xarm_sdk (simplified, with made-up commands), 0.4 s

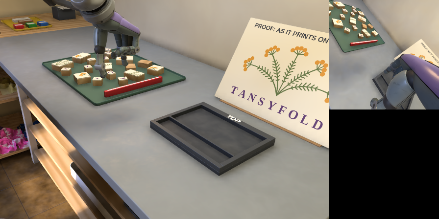R 333 -492 206, -1 0 -100, 99 16 -1, 40, tips 15 7 122, 15 89 122, 6 37 87, -9 31 78, -19 33 71. Base. Camera -131 -980 443, 71 53 -46, 61 -80 2
arm.set_servo_cartesian([332.9, -491.7, 206.4, -179.5, 0.0, 99.1])
arm.set_gripper_position(368)
arm.move_thumb(15.1, 7.3, 122.1)
arm.move_index(15.0, 88.6, 122.3)
arm.move_middle(6.5, 36.6, 86.7)
arm.move_ring(-8.7, 31.2, 78.4)
arm.move_little(-18.5, 32.6, 70.6)
base.move(0.0, 0.0, 0.0)

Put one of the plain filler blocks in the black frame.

arm.set_servo_cartesian([421.2, -418.6, 172.1, -180.0, -0.3, 108.4])
arm.set_gripper_position(343)
arm.move_thumb(15.2, 9.0, 122.1)
arm.move_index(15.0, 85.6, 123.3)
arm.move_middle(6.5, 36.5, 86.6)
arm.move_ring(-8.8, 31.1, 78.0)
arm.move_little(-18.0, 32.9, 70.6)
